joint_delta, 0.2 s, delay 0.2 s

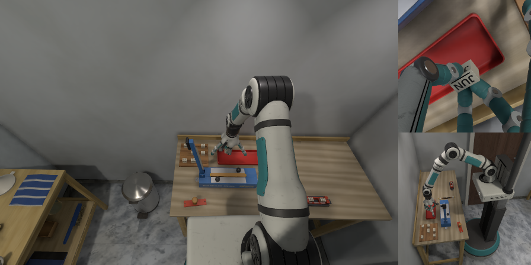R joints 0 55 96 1 28 2, 602 5 110, 0 1 -100, 100 -4 0, 15, tips 0 -16 146, 90 -29 145, 8 12 146, -8 12 146, -96 -31 142. Torso joints 863. Base. Camera 20 185 1003, 62 -1 -78, -2 -100 0

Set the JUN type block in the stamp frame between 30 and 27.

R602461578495464402485t500515492i500500500m497489494r504488493l500500500 B500500500
